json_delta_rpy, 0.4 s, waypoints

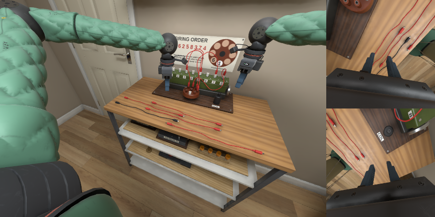R 755 -89 1040, 0 0 -100, 95 -32 0, 34. L 675 252 988, 1 -1 -100, -94 -33 0, 34. Base. Camera 140 36 1305, 70 32 -64, 41 -91 0

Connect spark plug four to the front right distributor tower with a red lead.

{"right": {"position": {"x": -90.1, "y": 26.9, "z": -80.1}, "rotation": {"roll": -21.5, "pitch": 7.6, "yaw": 9.0}}, "left": {"position": {"x": -43.1, "y": 62.3, "z": -50.5}, "rotation": {"roll": 22.2, "pitch": 7.9, "yaw": -9.1}}}
